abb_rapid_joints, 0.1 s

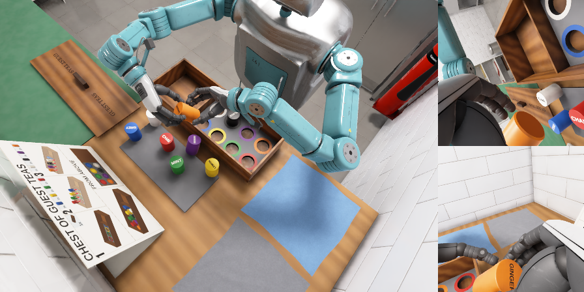R joints 102 23 -60 64 118 -78 14, 579 -25 237, -56 50 -66, 69 72 -4, 40, tips 15 19 124, 21 73 125, 4 74 125. L joints 94 35 -58 113 86 -56 -75, 547 -2 214, 77 -42 -47, 55 81 18, 64, tips 15 -7 124, 21 -86 125, 4 -86 125. Torso joints 173. Base. Camera 818 319 844, -34 -27 -90, -67 74 3
T_ROB_R: MoveAbsJ [102.3,23.2,-60.1,64.1,118.3,-78.2,14.4], vmax, fine, tool0;
T_ROB_R: g_MoveTo 40.0;
T_ROB_R: Set_thumb [14.8,18.8,124.3];
T_ROB_R: Set_index [21.3,73.2,125.5];
T_ROB_R: Set_middle [3.8,74.4,125.2];
T_ROB_L: MoveAbsJ [93.6,34.8,-58.1,113.3,85.8,-56.3,-75.1], vmax, fine, tool0;
T_ROB_L: g_MoveTo 63.7;
T_ROB_L: Set_thumb [15.3,-7.5,124.4];
T_ROB_L: Set_index [21.2,-86.3,125.3];
T_ROB_L: Set_middle [4.1,-86.0,125.2];
Set_torso [173.0];
Set_base [0.0,0.0,0.0];

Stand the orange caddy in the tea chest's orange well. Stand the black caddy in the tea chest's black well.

T_ROB_R: g_MoveTo 25.1;
T_ROB_R: Set_thumb [16.0,35.2,121.3];
T_ROB_R: Set_index [20.8,62.3,123.5];
T_ROB_R: Set_middle [4.0,68.9,124.0];
T_ROB_L: MoveAbsJ [94.7,37.1,-56.6,117.6,86.6,-57.6,-71.8], vmax, fine, tool0;
T_ROB_L: g_MoveTo 65.1;
T_ROB_L: Set_thumb [15.3,-6.6,124.4];
T_ROB_L: Set_index [21.1,-86.5,125.3];
T_ROB_L: Set_middle [4.1,-87.0,125.2];
Set_base [0.1,-0.1,0.0];
